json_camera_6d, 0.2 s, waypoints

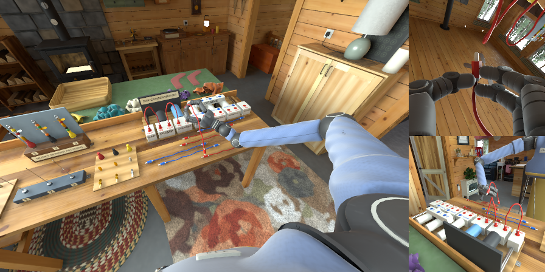R -103 -171 868, -85 -52 -4, -49 83 -25, 2, tips 0 -14 160, 15 13 162, -15 7 158. Base. Head -16 46. Camera 761, 0 -70 -71
{"arm": {"position": [-0.103, -0.171, 0.868], "rotation": [-0.163, 0.198, 0.967, -0.494, 0.832, -0.254], "gripper": 0.002, "thumb": [0.000, -0.014, 0.160], "index": [0.015, 0.013, 0.162], "middle": [-0.015, 0.007, 0.158]}, "base": [0.000, 0.000, 0.000], "head": [-0.279, 0.801]}

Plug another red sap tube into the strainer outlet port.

{"arm": {"position": [-0.114, -0.160, 0.925], "rotation": [-0.001, 0.455, 0.891, -0.406, 0.814, -0.416], "gripper": 0.000, "thumb": [0.000, 0.008, 0.144], "index": [0.015, -0.009, 0.149], "middle": [-0.015, -0.005, 0.150]}, "base": [0.000, 0.000, 0.000], "head": [-0.279, 0.801]}
